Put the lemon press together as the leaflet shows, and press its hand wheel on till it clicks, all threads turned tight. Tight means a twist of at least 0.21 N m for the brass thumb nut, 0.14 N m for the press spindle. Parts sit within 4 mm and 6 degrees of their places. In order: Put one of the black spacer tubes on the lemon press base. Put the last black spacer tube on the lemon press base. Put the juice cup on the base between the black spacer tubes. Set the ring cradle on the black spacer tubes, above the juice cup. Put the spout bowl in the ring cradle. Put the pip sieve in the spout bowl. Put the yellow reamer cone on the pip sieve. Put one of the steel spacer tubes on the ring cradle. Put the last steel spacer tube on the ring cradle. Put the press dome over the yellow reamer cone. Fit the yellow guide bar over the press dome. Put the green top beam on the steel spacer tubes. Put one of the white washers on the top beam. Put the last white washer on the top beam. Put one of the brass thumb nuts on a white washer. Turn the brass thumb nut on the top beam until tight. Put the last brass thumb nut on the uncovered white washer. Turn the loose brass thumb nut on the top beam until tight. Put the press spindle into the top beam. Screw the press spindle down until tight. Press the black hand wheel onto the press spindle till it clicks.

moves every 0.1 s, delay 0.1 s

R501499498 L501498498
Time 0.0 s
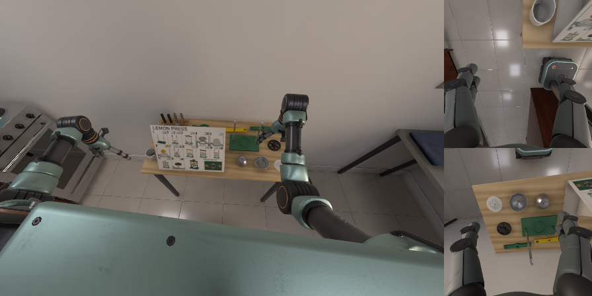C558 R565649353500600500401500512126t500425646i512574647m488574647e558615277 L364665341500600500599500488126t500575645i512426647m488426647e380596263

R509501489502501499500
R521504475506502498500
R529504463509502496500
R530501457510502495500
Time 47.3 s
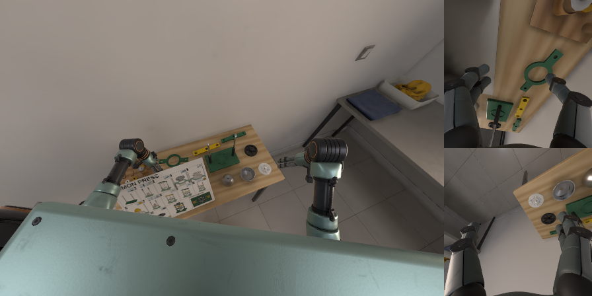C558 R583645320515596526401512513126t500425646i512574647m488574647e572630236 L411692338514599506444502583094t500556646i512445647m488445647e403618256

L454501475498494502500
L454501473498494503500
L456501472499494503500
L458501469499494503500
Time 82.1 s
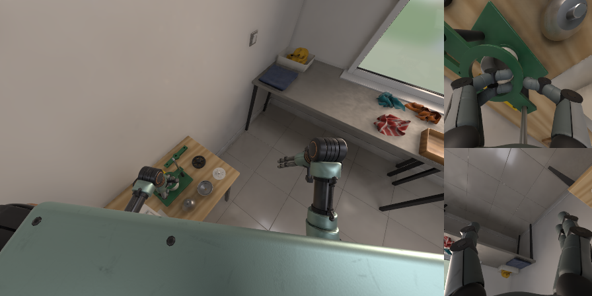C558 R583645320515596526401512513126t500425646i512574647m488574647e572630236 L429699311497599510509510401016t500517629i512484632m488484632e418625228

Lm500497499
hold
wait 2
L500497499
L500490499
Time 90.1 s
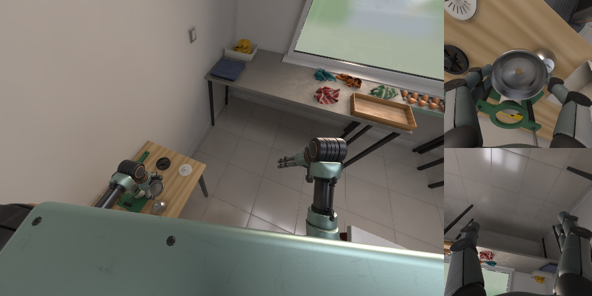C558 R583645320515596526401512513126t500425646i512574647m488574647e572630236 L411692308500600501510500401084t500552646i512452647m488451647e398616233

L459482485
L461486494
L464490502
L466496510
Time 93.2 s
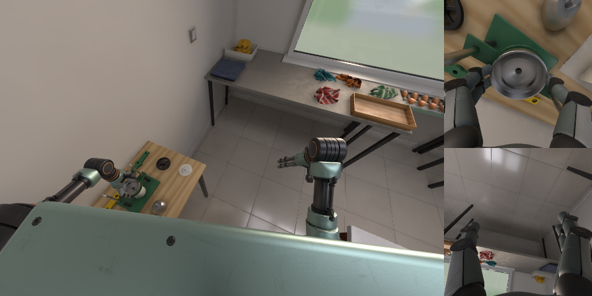C558 R583645320515595526401512513126t500425646i512574647m488574647e572630236 L381692311500600499510499400084t500552645i512452647m488451647e379598240

hold
hold
hold
hold
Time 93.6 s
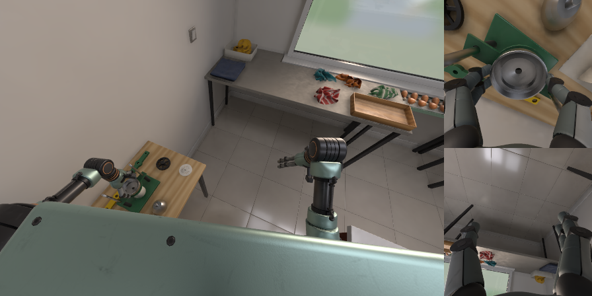C558 R583645320515596526401512513126t500425646i512574647m488574647e572630236 L381692311500600499510499400084t500552645i512452647m488451647e379598239

hold
Lt500486500i500511500m500512500
Lt500495500i500504500m500504500
L501498499t500501500i500499500m500499500
Lt500502500i500498500m500498500
Lt500503500i500497500m500497500
Lt500504500i500496500m500496500
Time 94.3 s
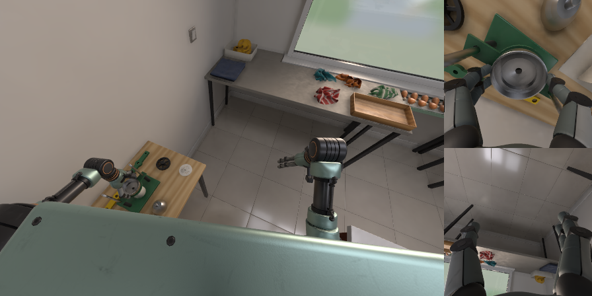C558 R583645320515596526401512513126t500425646i512574647m488574647e572630236 L381692311500600499510499400088t500555645i512450647m488449647e379598239

Lt500506500i500492500m500493500
Lt500504500
Lt500501500
hold
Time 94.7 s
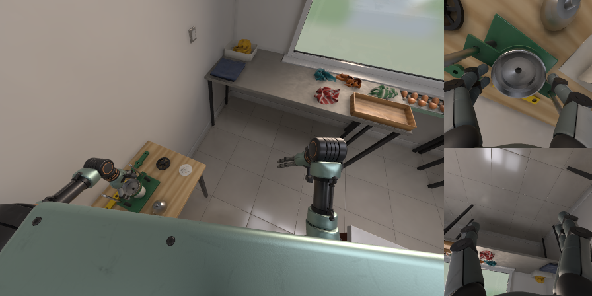C558 R583645320515596526401512513126t500425646i512574647m488574647e572630236 L381692311500600499510499400100t500560645i512442647m488443647e379598240

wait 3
L500498499
L500497499
L501494498
L501492498
L501494499
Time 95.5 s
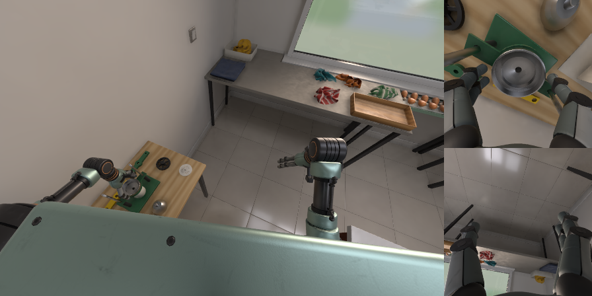C558 R583645320515596526401512513126t500425646i512574647m488574647e572630236 L381691310500600499510499400100t500559645i512442647m488442647e378597239

hold
L501498499
hold
L502498498t500493500i500504500m500504500
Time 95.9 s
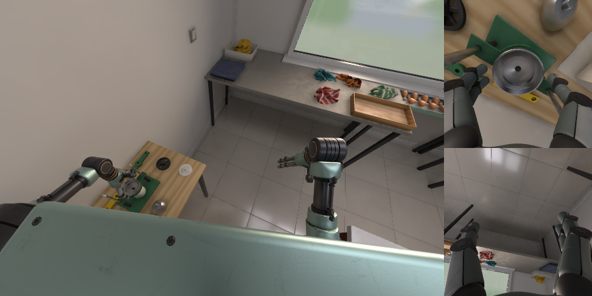C558 R583645320515596526401512513126t500425646i512574647m488574647e572630236 L381689310500600499510499400100t500559645i512442647m488442647e377595240

L511492493t500486500i500512500m500512500
L521486488
L529488489501500500500i500512498m500512498
L533494494i500512491m500512491
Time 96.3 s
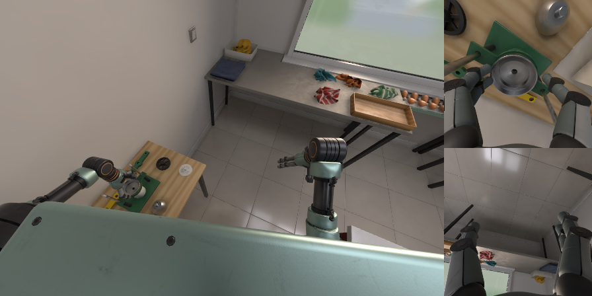C558 R583645320515596526402512513126t500425646i512574647m488574647e572630236 L386686308500600499510499400080t500548645i512451647m488451647e375592238

L536501504t500498499i500512487m500512487
L540507514t500495495i500512487m500511487
L540512522t500493491i500511492m500510492
L539515526t500490487i500504496m500503496
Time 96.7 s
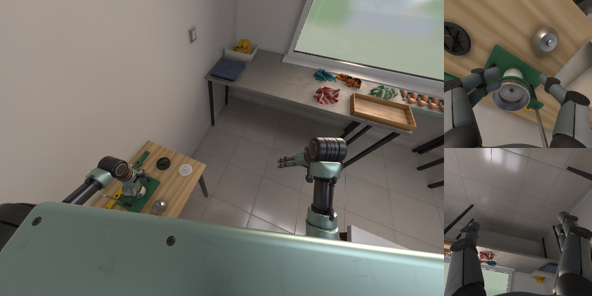C558 R583645320515595526402512513126t500425646i512574647m488574647e572630237 L401687310500600500510500400060t500544644i512466635m488466635e385605236

L539515529t500489488i500502498m500502498
L537515530t500491492i500502499m500503499
L535515530t500494497
L535516531t500503505i500503499m500503499
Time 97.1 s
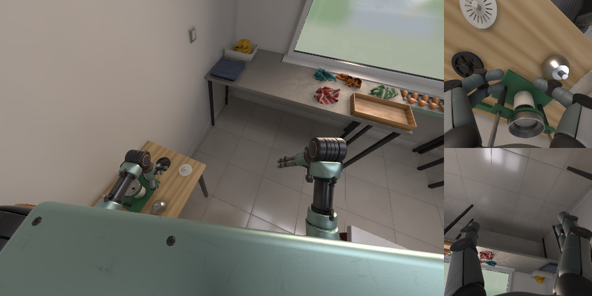C558 R583645320515596526401512513126t500425646i512574647m488574647e572630236 L417694322500600500510500401042t500531630i512472631m488471631e408623244

L534516532501500500500t500507504i500501500m500501500
L533517532t500501499i500501500
L531519530t500497496
L529521528
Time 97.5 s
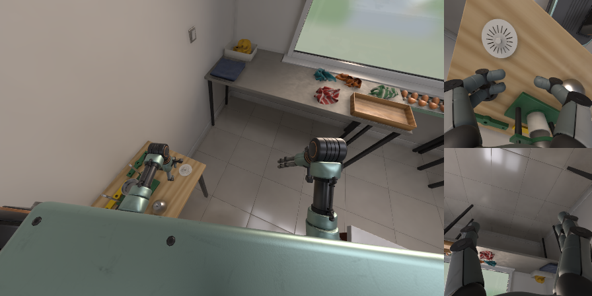C558 R583645320515596526401512513126t500425646i512574647m488574647e572630236 L432702337500600500510500401043t500534633i512474630m488474630e428628259

L521521520
L512519512t500497500i500501500m500502500
L505511505t500494499i500504499m500504499
Lt500498500i500501500m500501500
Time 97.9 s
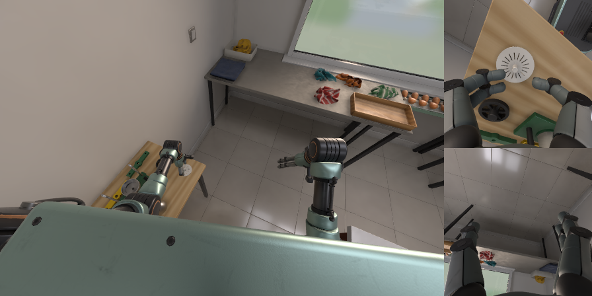C558 R583645320514596526401512513126t500425646i512574647m488574647e571630236 L442711346500600500510500401038t500529629i512474630m488474630e438625271

Li500499500m500499500
hold
hold
hold
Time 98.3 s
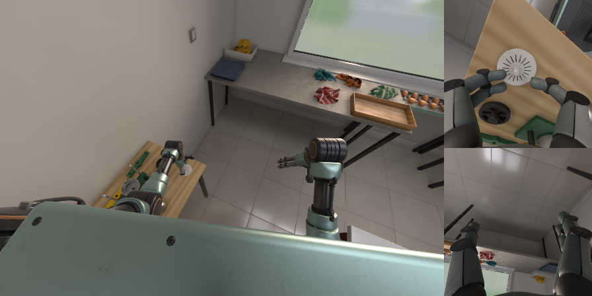C558 R583645320515596526401512513126t500425646i512574647m488574647e572630236 L442712347500600500510500401035t500527629i512475630m488475630e438625272

hold
hold
L499499499
hold
hold
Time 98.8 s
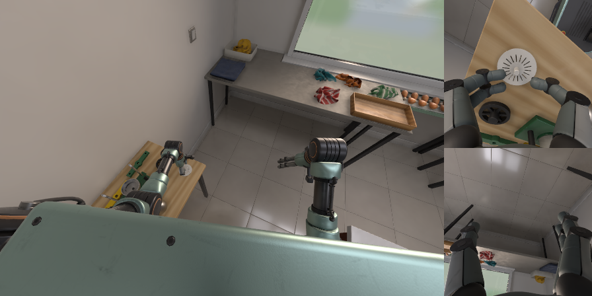C558 R583645320515596526401512513126t500425646i512574647m488574647e572630236 L442712347500600500510500401036t500527629i512474630m488474630e438625272

hold
L499505499t500495500i500504500m500505500
L499511499
L499513499t500495500i500504500
L500512500t500497500i500504500m500505500
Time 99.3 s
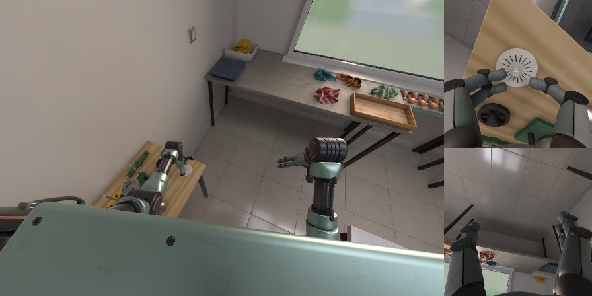C558 R583645320515596526401512513126t500425646i512574647m488574647e572630236 L442715347500600500510500401030t500524629i512477630m488477630e438625274

L500511499i500504500m500505500
L500509498t500498500i500504500
L500507499t500497500i500504500m500505500
L500505499t500496500i500504500m500505500
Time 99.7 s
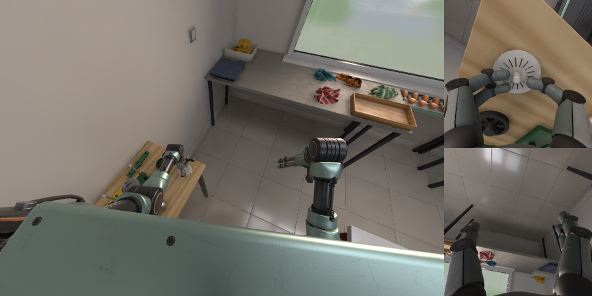C558 R583645320515596526401512513126t500425646i512574647m488574647e572630236 L442720347500600500510500401022t500521629i512481630m488482630e439623277

L500503499t500496500i500504500
Lt500496500i500504500m500505500
Lt500496500i500504501m500505501
Lt500496500i500504501
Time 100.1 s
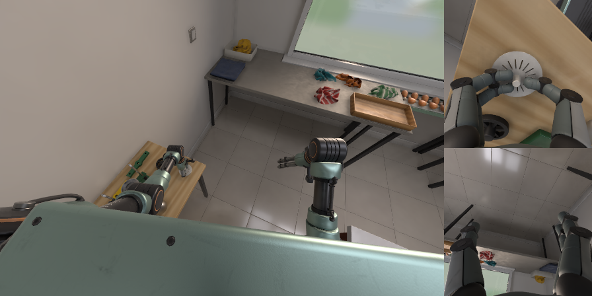C558 R583645320515596526401512513126t500425646i512574647m488574647e572630236 L442722347500600500510500401013t500517630i512485630m488487630e439623278

Lt500496500i500505500m500505500
Lt500496500i500505500m500506500
Lt500496500i500505500
Lt500501500i500502500
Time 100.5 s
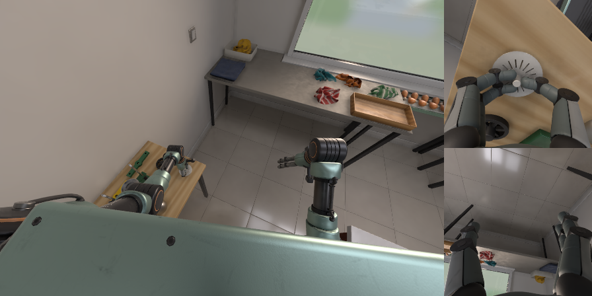C558 R583645320515596526401512513126t500425646i512574647m488574647e572630236 L442722347500600500510500401004t500512630i512490631m488493631e439623278

Lt500499498i500501498m500501498
Lt500497497i500502498m500502498
Lt500494496i500503497m500502497
Li500503498
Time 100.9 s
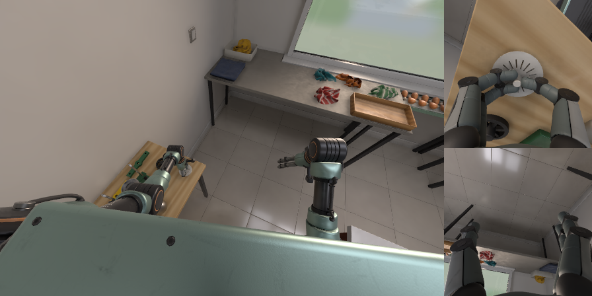C558 R583645320515596526401512513126t500425646i512574647m488574647e572630236 L442722347500600500510500401002t500512629i512492630m488495630e439623278

Lt500495498i500504498m500503498
hold
Lt500498499i500503499m500502500
L500497498m500501500
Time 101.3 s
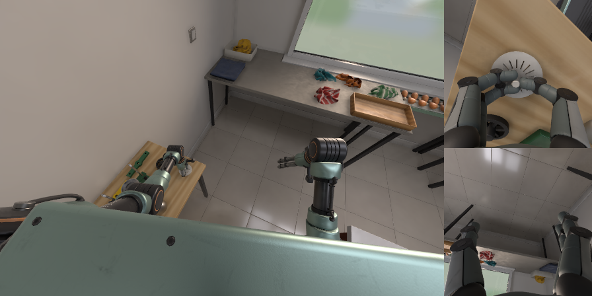C558 R583645320515596526401512513126t500425646i512574647m488574647e572630236 L442722347500600500510500401000t500510628i512492630m488496629e439623278

L496489496
L491480493
L482474485
L473471477
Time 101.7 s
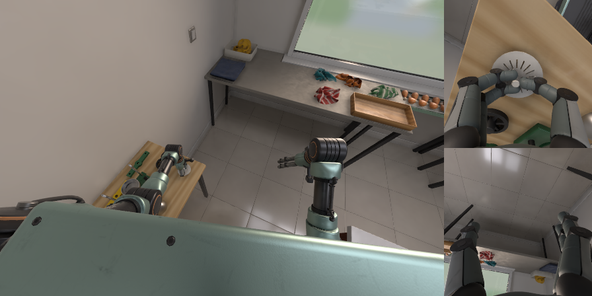C558 R583645320514596526401512513126t500425646i512574647m488574647e572630236 L440718346500600501510501401000t500510628i512492630m488497629e437625273

L469472472501500499500t500497498i500504498m500502499
L467472471t500496498i500505498
L467472470501500500500
L468473469m500502499
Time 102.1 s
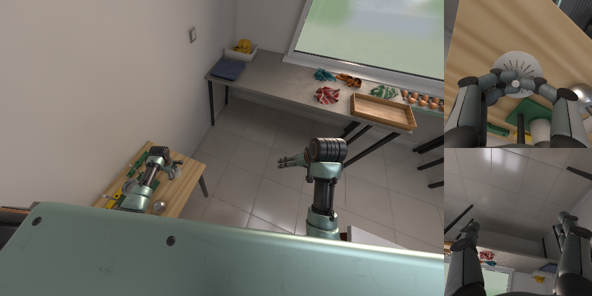C558 R583645320514596526401511513126t500425646i512574647m488574647e572630236 L428705335500600502510502401000t500510628i512492630m488497629e424627257

L469474468501500500500t500496498
L469474468501500500500m500502499
L466476468501500500500
L464479470501500500500
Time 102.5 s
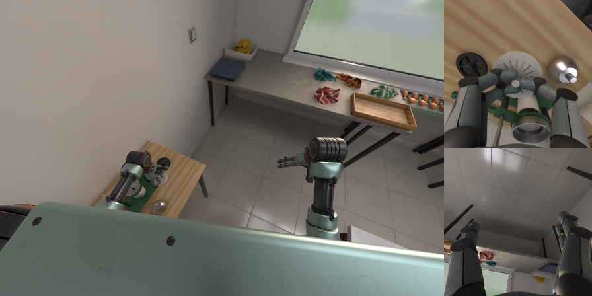C558 R583645320514596526401512513126t500425646i512574647m488574647e572630236 L414694321500600504510504401000t500510628i512492630m488497629e404620242

L460482474501500500500
L457487481501500500500
L455493488501500500500t500497499m500501500
L456499494i500504499
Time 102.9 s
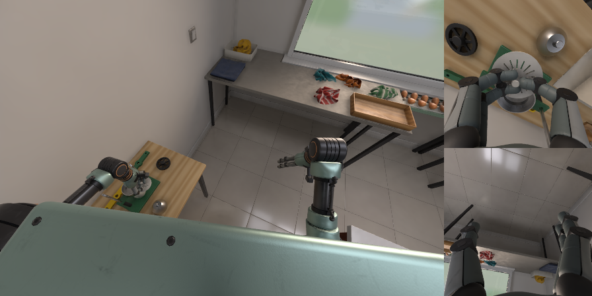C558 R583645320515596526401512513126t500425646i512574647m488574647e572630237 L396686311499600506510506401000t500510628i512492630m488498629e380599236

L467506498
L479510500501500500500
L490507500
hold
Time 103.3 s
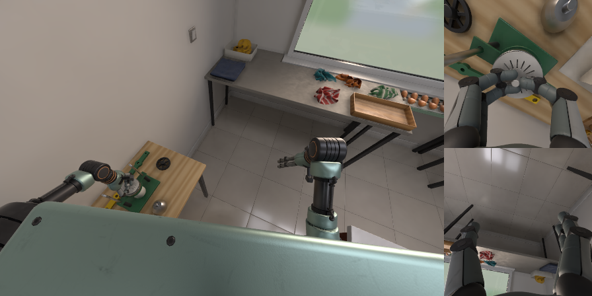C558 R583645320515596526401512513126t500425646i512574647m488574647e572630236 L382689309500600507510506401000t500510629i512492631m488498630e374590237

hold
hold
hold
hold
hold
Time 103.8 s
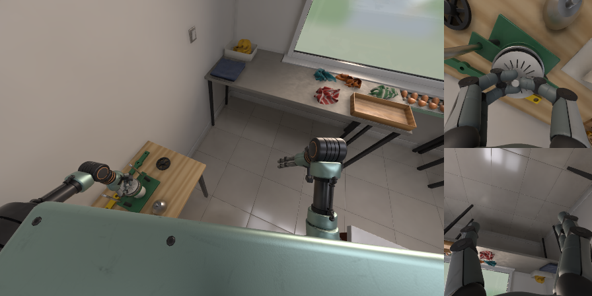C558 R583645320515596526401512513126t500425646i512574647m488574647e572630236 L381690310500600507510507401000t500510629i512492631m488498630e374590238

L501498498
hold
hold
hold
L501499499501500497500
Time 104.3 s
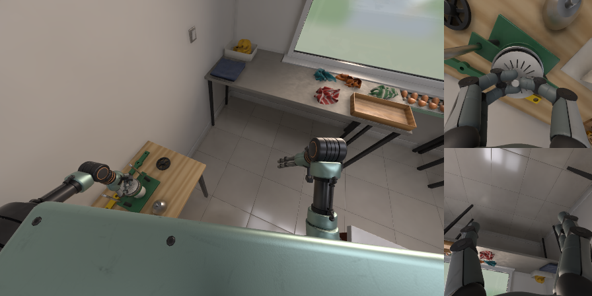C558 R583645320515596526401512513126t500425646i512574647m488574647e572630236 L381689309500600507510507401000t500510629i512492631m488498630e374590237

L502499499501500494500
L501499499501500494500
L501498499501500495500
L501498499
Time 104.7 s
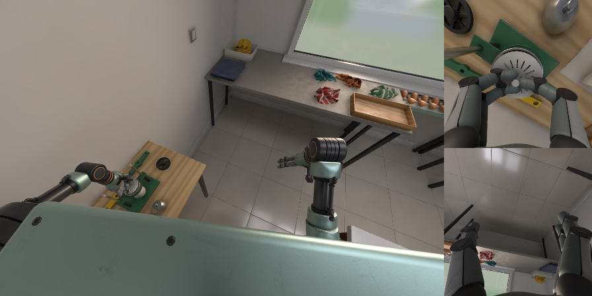C558 R583645320515596526401512513126t500425646i512574647m488574647e572630236 L381689309506599508510507401000t500510629i512492631m488498630e373588238

hold
L501499499501500500500
hold
hold
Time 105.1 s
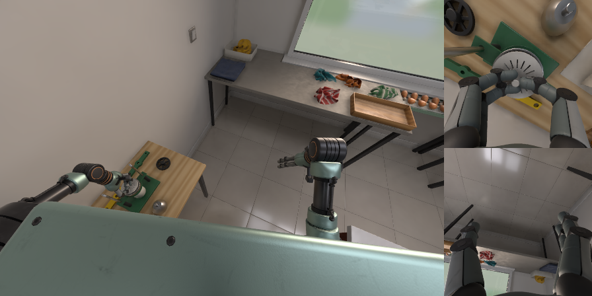C558 R583645320515596526401512513126t500425646i512574647m488574647e572630236 L381689310509599509510508401000t500510629i512492631m488498630e372587238

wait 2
L501500499
L501502499
L501503499
L500504499
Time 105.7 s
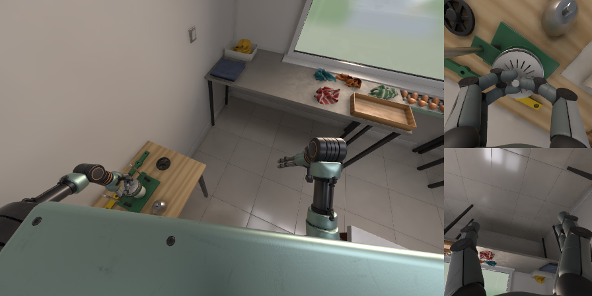C558 R583645320515596526402512513126t500425646i512574647m488574647e572630236 L381690310509599509510508401000t500510629i512492631m488498630e373588238

L500504499
L501504499
L501504499
L501504499
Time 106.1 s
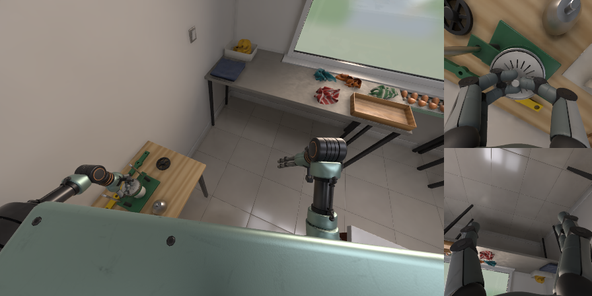C558 R583645320515596526401512513126t500425646i512574647m488574647e572630236 L381692310509599509510508401000t500510629i512492631m488498630e375591237

L501504499
L501502499
hold
hold
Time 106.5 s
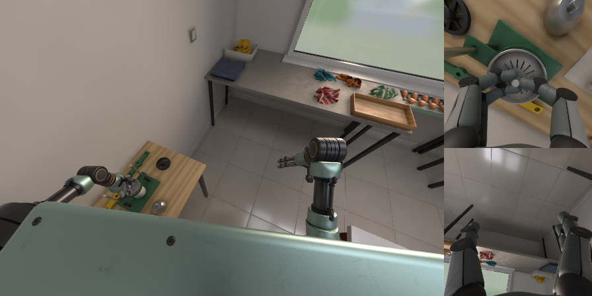C558 R583645320515596526401512513126t500425646i512574647m488574647e572630236 L381694310509599509510508401000t500510629i512492631m488498630e376594237

Lt500498499i500503498m500499500
Lt500503500i500498499m500493501
L501498499t500508500i500492499m500487501
Lt500509500i500491499m500486501
Lt500509501i500491500m500487501
Li500496500m500493500
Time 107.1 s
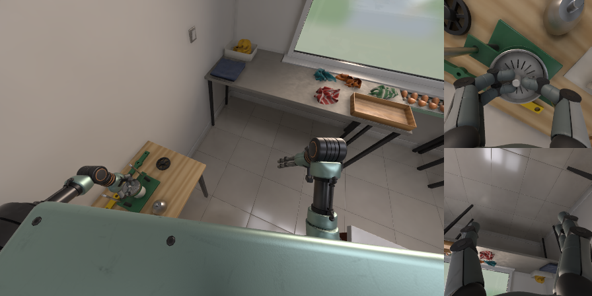C558 R583645320515596526401512513126t500425646i512574647m488574647e572630236 L381694310509599509510508401011t500515629i512486630m488488630e376594237

Lt500505501m500498500
hold
hold
L500499497t500504502
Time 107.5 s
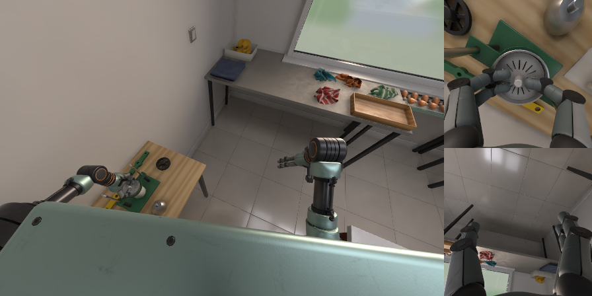C558 R583645320515596526401512513126t500425646i512574647m488574647e572630236 L381694310509599509510508401020t500519628i512482631m488482631e376594237

L500493498
L499483498t500503502
L495480503500500501500t500500501
L489484509t500498500
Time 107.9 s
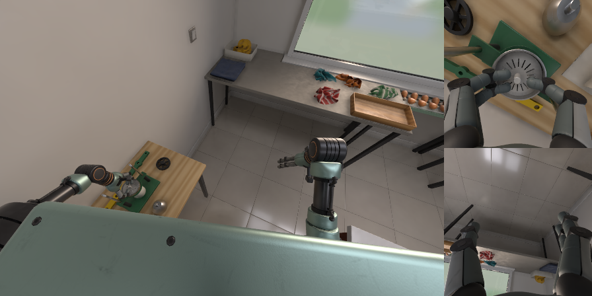C558 R583645320515596526401512513126t500425646i512574647m488574647e572630236 L381690310508599509510508401023t500522630i512482631m488482630e373589238

L480487516499500501500t500497499
L472489522
L472492522499500501500
L477494517
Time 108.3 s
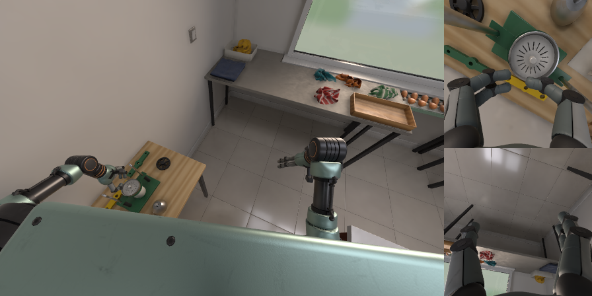C558 R583645320515596526401512513126t500425646i512574647m488574647e572630237 L372685317507599508510507401021t500520630i512482631m488482630e372587243

L486495510
L494497503
L499498499500500501500
hold
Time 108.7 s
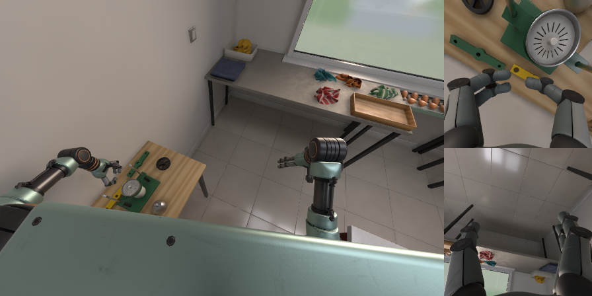C558 R583645320515596526401512513126t500425646i512574647m488574647e572630236 L365683322507600507510506401020t500519629i512482630m488482630e374590247

hold
Lt500502502i500498502m500498502
Lt500513511i500487511m500486511
Lt500531518i500466518m500466518
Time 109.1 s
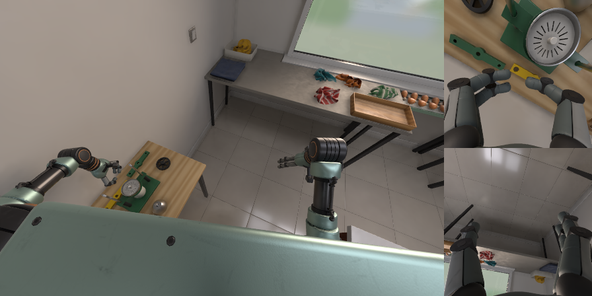C558 R583645320515596526401512513126t500425646i512574647m488574647e572630236 L365683322506600507510506401022t500520631i512481632m488481632e374590247

Lt500546514i500457514m500456514
Lt500539506i500461506m500462506
Lt500527499
Lt500513498i500486498m500486498
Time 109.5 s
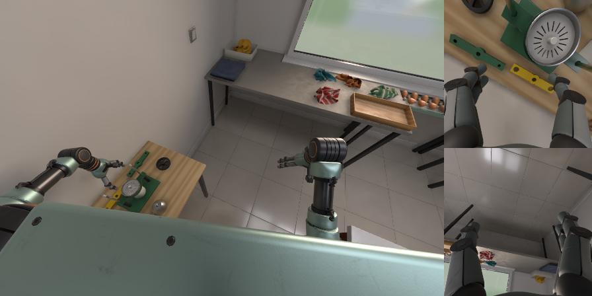C558 R583645320515596526401512513126t500425646i512574647m488574647e572630236 L365683322506600507510506401113t500566648i512436649m488436649e374590247

hold
Lt500502499
B497501503
B489506511
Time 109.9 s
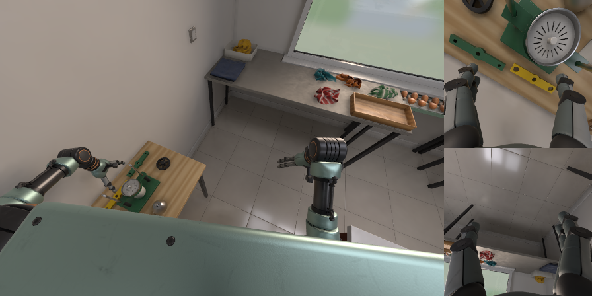C558 R583645320515596526401512513126t500425646i512574647m488574647e572630236 L365683322506600507510506401126t500575646i512426647m488426647e374590247

B478512523
B467518535
B457522544
B450525550
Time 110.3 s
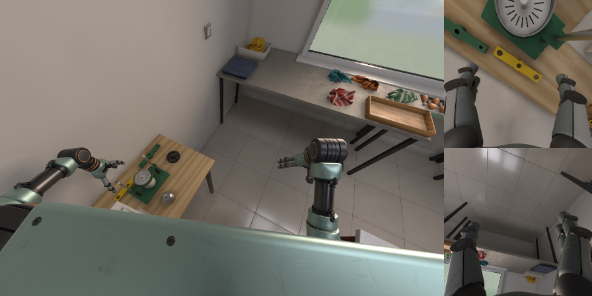C558 R582646318514596525401511513126t500425646i512574647m488574647e572629234 L364683320506600506510506401126t500575645i512426647m488426647e374589249

L499499496 B446526555
B444527558
B447526556
B451524551
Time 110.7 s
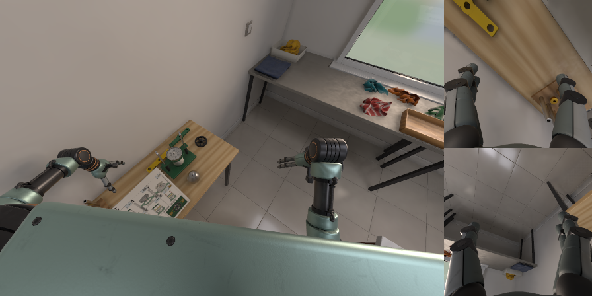C558 R584645320515595526402512513126t500425646i512574647m488574647e576630237 L365684321506600507510506401126t500575645i512426647m488426647e377590253

B458520544
B465517536
B476513525
B489507512
